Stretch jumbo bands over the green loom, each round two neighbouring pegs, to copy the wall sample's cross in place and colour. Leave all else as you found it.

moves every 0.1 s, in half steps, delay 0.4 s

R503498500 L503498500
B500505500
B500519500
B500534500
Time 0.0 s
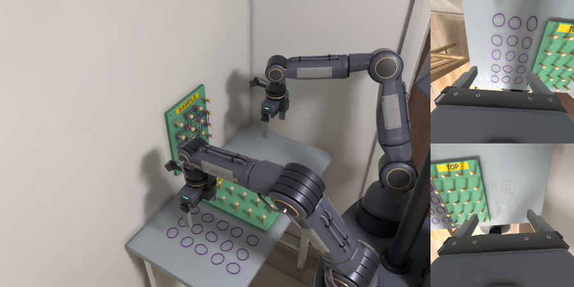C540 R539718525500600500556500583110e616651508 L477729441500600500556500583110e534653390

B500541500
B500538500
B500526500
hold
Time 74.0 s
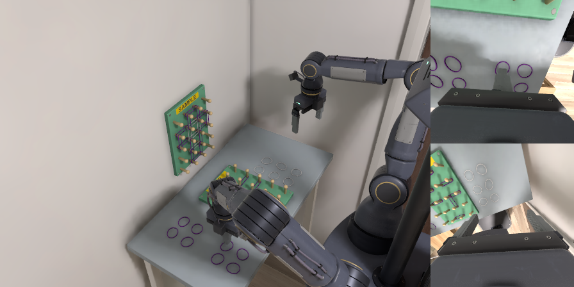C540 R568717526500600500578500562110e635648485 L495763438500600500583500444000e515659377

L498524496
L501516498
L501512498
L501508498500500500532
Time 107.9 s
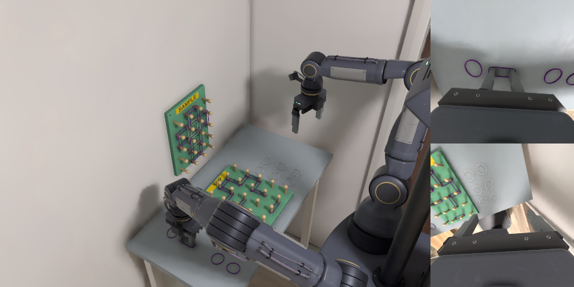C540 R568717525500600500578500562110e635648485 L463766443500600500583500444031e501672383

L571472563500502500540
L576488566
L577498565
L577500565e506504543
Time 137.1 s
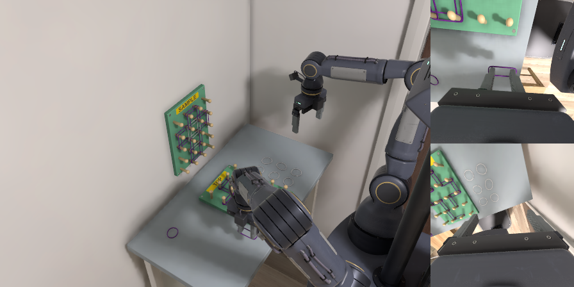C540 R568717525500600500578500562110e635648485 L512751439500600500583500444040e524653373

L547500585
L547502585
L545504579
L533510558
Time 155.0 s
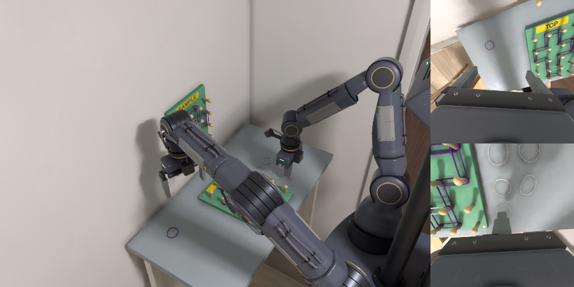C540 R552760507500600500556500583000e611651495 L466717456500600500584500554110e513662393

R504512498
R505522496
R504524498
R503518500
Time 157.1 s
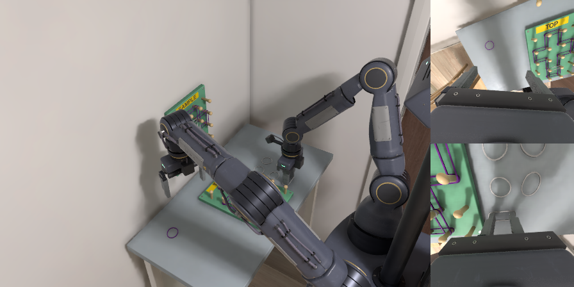C540 R552764506500600500556500583031e609652496 L466717456500600500584500554110e513662393

R402492448
R407500451
R412504452
R434512465e436526496
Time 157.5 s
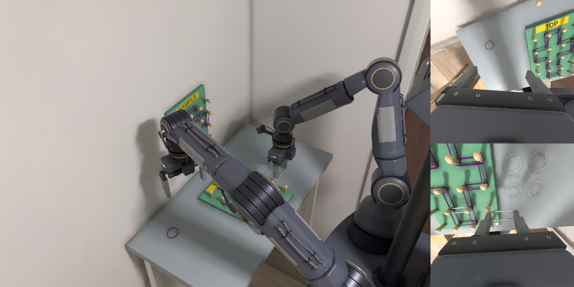C540 R541750501500600500556500583055e608651493 L466717455500600500584500554110e513662393

R461516479e457520501
R484510491
R496502495
hold
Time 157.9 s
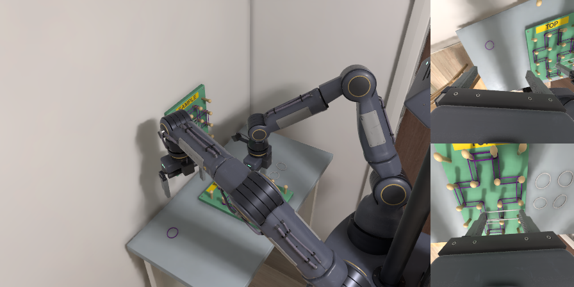C540 R520750490500600500556500583073e590655491 L466717455500600500584500554110e513662393

R503500500
hold
hold
R502508501
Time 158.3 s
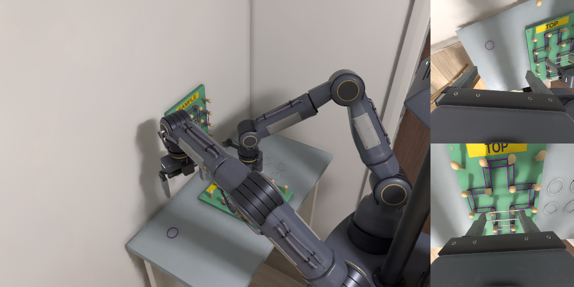C540 R515752487500600500557500582073e585658491 L466717455500600500584500554110e513662393

R503522502500498500500
R504536501
R504542498
R514528490
R527508483
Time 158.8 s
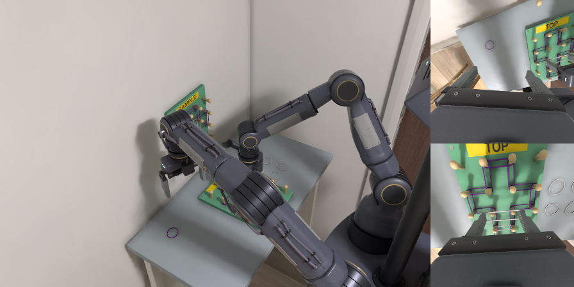C540 R515754487500600500556500583073e585658491 L466717455500600500584500554110e513662393

R526496484
R519498487
R514498488
R511498491500500497490
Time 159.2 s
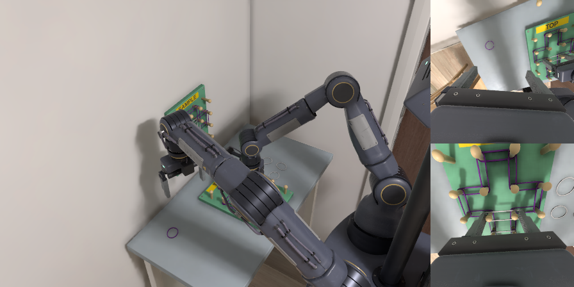C540 R517761486500600500556500583073e582660492 L465717455500600500584500554110e513662393

R510500493500500497490
R510500493498500496490
R510498493498500496490
R509498494498498496490
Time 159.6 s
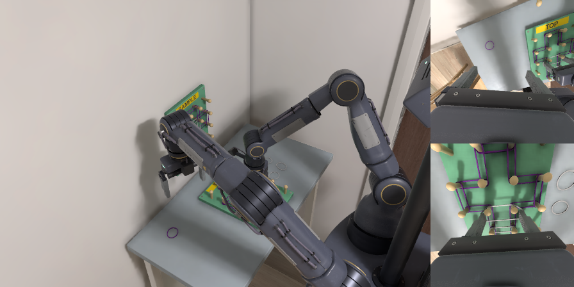C540 R519760485499600501556500583073e585658491 L465717456500600500584500554110e513662393

R506500495500498497490
R506500495498500499490
R506498495498500499490
R507498497500500497490
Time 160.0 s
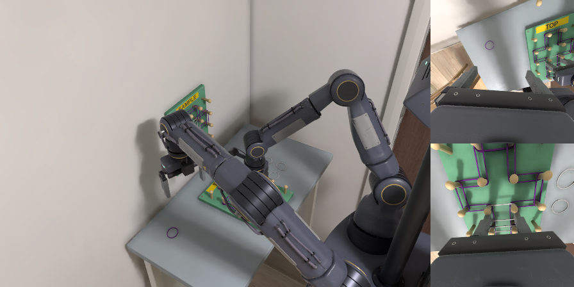C540 R519760485499600501556500583051e585658491 L465717455500600500584500554110e513662393

R505500496500500497490
R505500496498500499490
R505498496498500499490
hold
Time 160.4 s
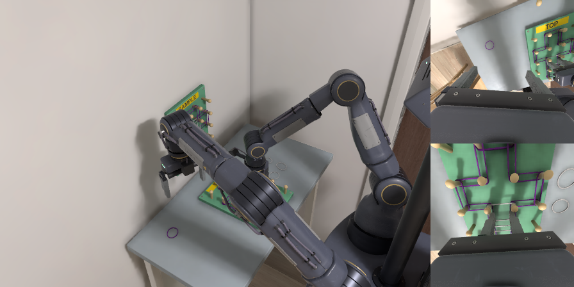C540 R519760485499600501556500583030e585658491 L466717455500600500584500554110e513662393

R505498496
R501498498
R495498504
R486496510
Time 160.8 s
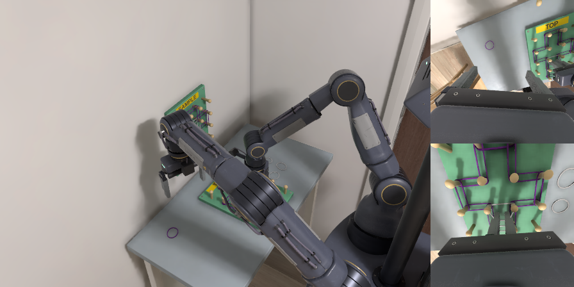C540 R519760485499600500556500583010e585658491 L466717455500600500584500554110e513662393

R481492513
R478492514
R478494514
R481480513
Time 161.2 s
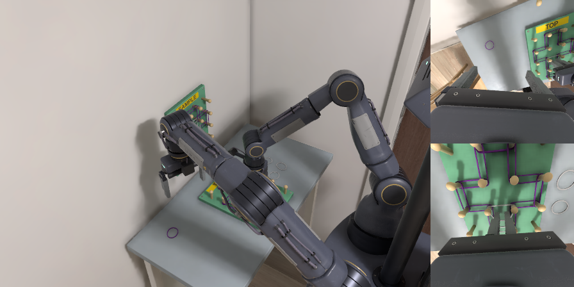C540 R518760485500600500556500583010e584658491 L466717455500600500584500554110e513662393

R487458511
R494456505
R497474500
hold
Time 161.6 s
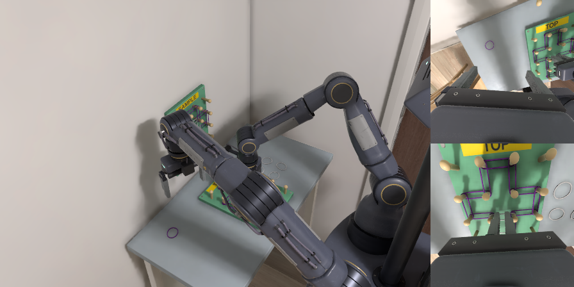C540 R513759488500600500556500583010e581660492 L466717455500600500584500554110e513662393

hold
R503500500
hold
R503498502500500500490
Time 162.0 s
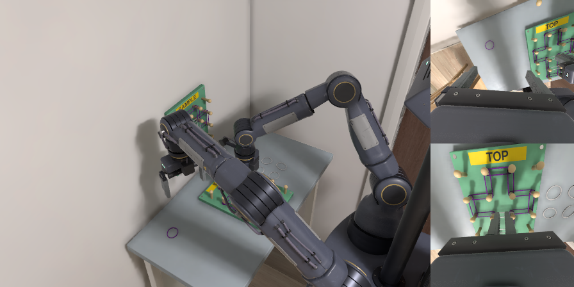C540 R512752490500600500556500583010e583659492 L466717455500600500584500554110e513662393

R508490513
R515484530
R528486561
R536494587
R542502599
R542510599
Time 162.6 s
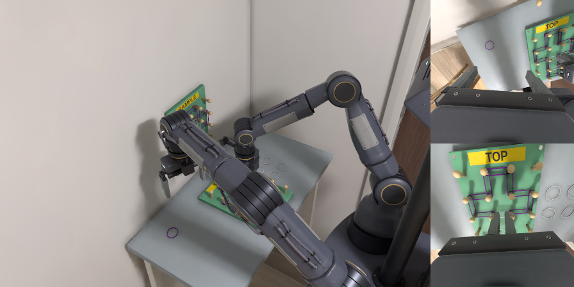C540 R512751491500600500556500583010e583659492 L465717455500600500584500554110e513662393

R539530589
R535548579
R522554548
R510546520
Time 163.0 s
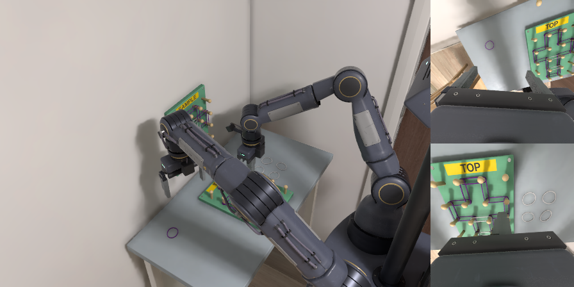C540 R519750508500600500556500583000e590658498 L466717455500600500584500554110e513662393

R502524504
R502506501
hold
R501498498
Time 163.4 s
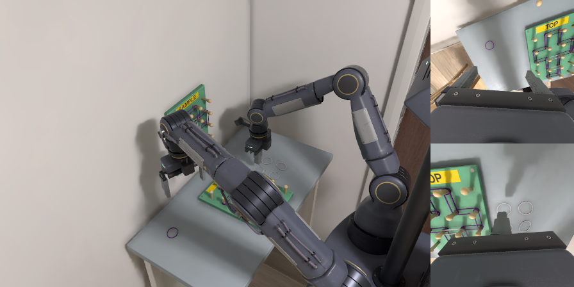C540 R526759524500600500556500583000e592662504 L466717456500600500584500554110e513662393

hold
hold
R500498497
hold
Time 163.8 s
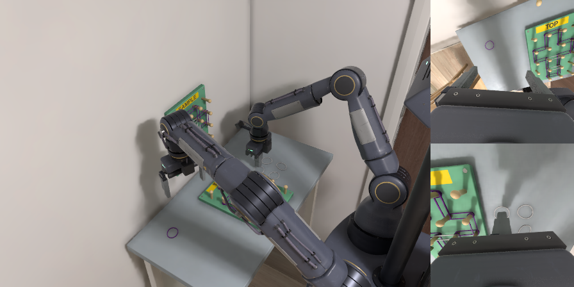C540 R526762525500600500556500583000e591663505 L466717455500600500584500554110e513662393

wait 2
R505510496
R507522493
R506526495
R504518498
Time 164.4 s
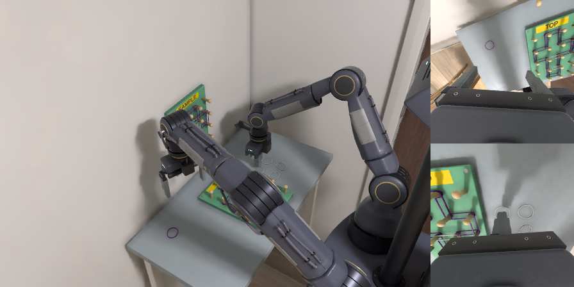C540 R526762524500600500556500583000e590663505 L466717455500600500584500554110e513662393

R501512498
R501506498500500500532
R501502498
hold
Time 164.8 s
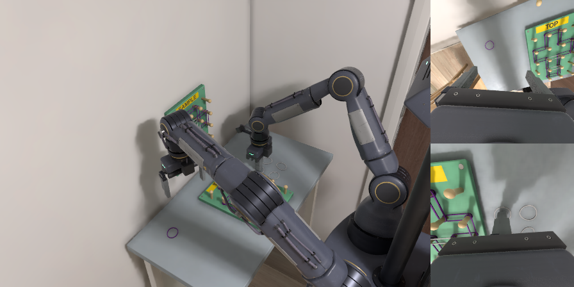C540 R527767524500600500556500583000e589663505 L466717455500600500584500554110e513662393

hold
hold
hold
R501498496
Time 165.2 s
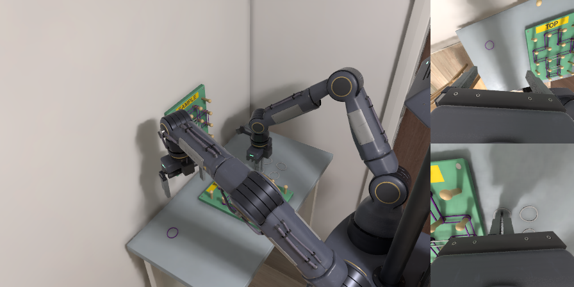C540 R527768524500600500556500583012e589664505 L466717455500600500584500554110e513662393

R501484496
R500464497
R496436492
R487420481502500501540
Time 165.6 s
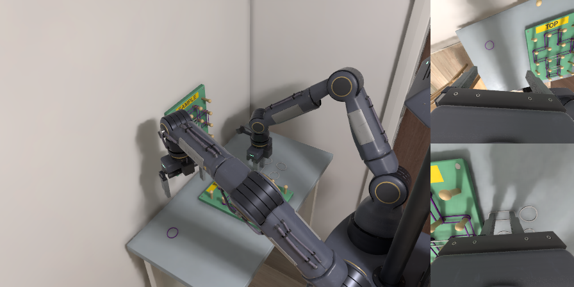C540 R527768524500600500556500583031e589664506 L466717456500600500584500554110e513662393

R470430459500500500540
R454448438500500500540
R442474427500500500540e462506481
R438490421500500500528e452514481
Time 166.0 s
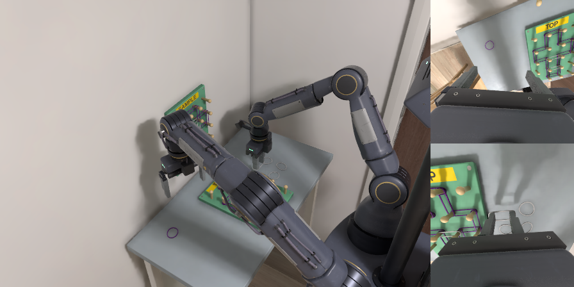C540 R526758522500600500556500583031e591662504 L466717455500600500584500554110e513662393

R439500420e447516477
R441504424
R459510447
R476516468
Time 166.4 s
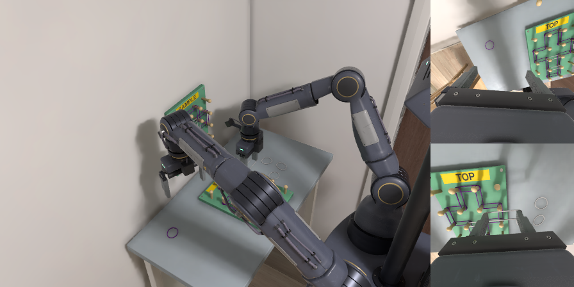C540 R515749509500600500556500583068e589660498 L466717455500600500584500554110e513662393

R490512486
hold
hold
hold
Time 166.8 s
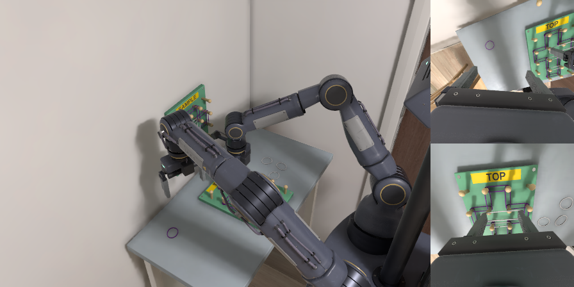C540 R505751496500600500556500583069e578663494 L465717455500600500584500554110e513662393

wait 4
R503500500
hold
hold
hold
R502508501
R502520501
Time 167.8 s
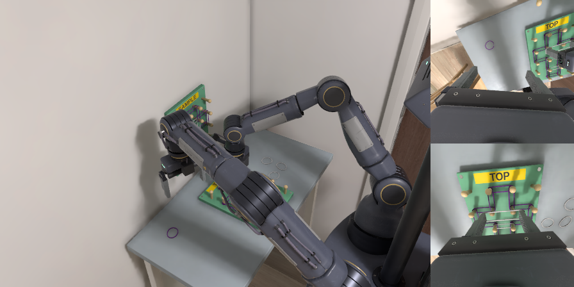C540 R504752495500600500556500583073e577664493 L466717455500600500584500554110e513662393

R503536500
R505540496
R517528490
R526510484
R526498484
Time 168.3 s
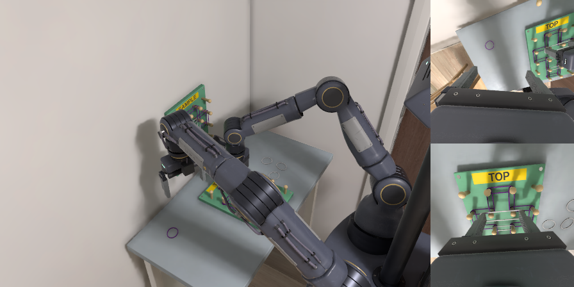C540 R504756495500600500556500583073e576664493 L466717455500600500584500554110e513662393

R522498486
hold
R510498493500500497490
R509498494500500497490
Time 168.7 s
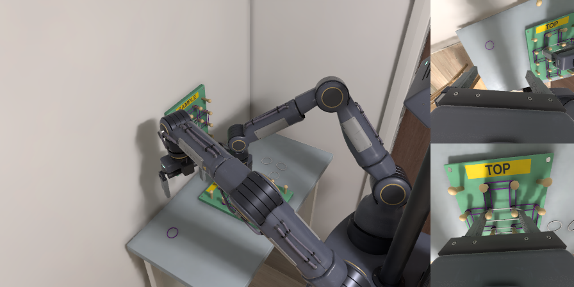C540 R507760493499600500556500583073e576664493 L465717455500600500584500554110e513662393

R509498494498500499490
hold
R506500495498500496490
R506500495498500496490
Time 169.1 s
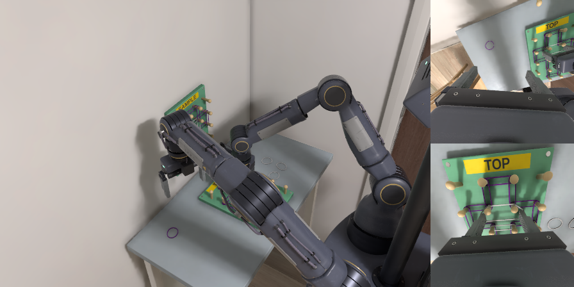C540 R508760492499600501556500583074e578663493 L465717455500600500584500554110e513662393

R506498495500500497490
R508498496500500497490
R507498497498500499490
R505500496498500499490
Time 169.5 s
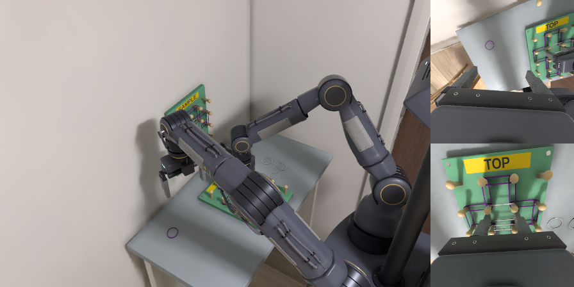C540 R508760492499600501556500583051e578663493 L465717455500600500584500554110e513662393

R505500496498500499490
R505498496500500497490
R505498496500500497490
hold
